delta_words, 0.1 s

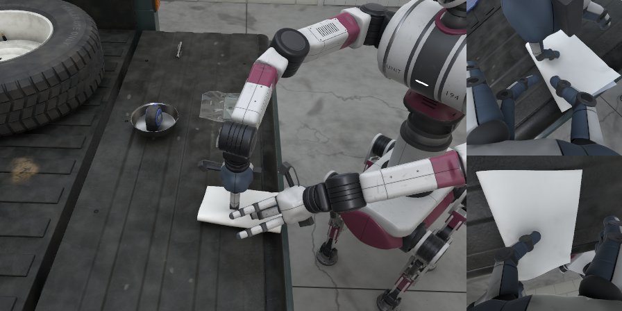R 23 845 749, 1 99 13, 12 -13 98, 92, tips 0 -15 145, 23 94 136, 0 94 136, -23 94 135. L 78 799 671, -70 64 32, 62 32 71, 18, tips 0 19 145, 23 -100 131, 0 -17 146, -23 -103 129. Camera 882, 1 68 73, 100 -2 0

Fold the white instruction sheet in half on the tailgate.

R right 2 up 7 near 4 close 1t500500500i500500500m500500500r500500500 L right 3 up 2 near 6 close 1t500500500i500497497m500500500r500500500
